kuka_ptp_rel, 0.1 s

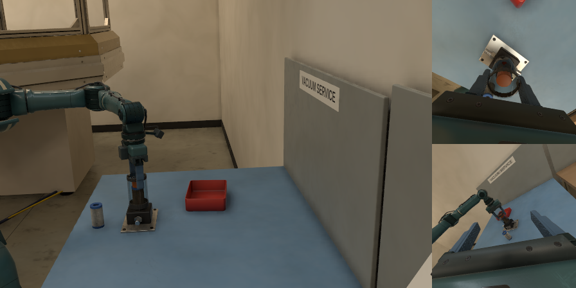R joints 11 17 -11 141 -124 62 11, 399 -40 284, 56 83 -8, 74 -54 -40, 110. L joints 88 55 -90 84 90 -89 -94, 516 344 132, -1 0 -100, 84 -54 0, 57. Torso joints 397. Base. Camera 1398 -575 596, -52 81 -27, 84 54 -3

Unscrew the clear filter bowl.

L: PTP_REL {A1 -0.35, A2 0.02, A3 0.48, A4 -0.02, A5 -0.16, A6 -0.12, A7 11.34}
L: GRIP(48.3)
